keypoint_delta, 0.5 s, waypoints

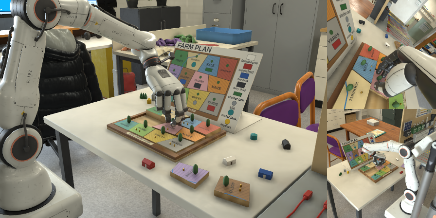R 27 434 1040, 3 100 -5, 56 -6 -82, 23, tips 21 45 177, 34 89 178, 9 89 178, -14 58 86, -31 57 78. Base. Camera 1284, 0 35 93, 100 1 0

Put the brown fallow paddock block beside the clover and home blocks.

R500489499498499504503499497t500499500i500500500m500500500r500500506l501499506 B500500500
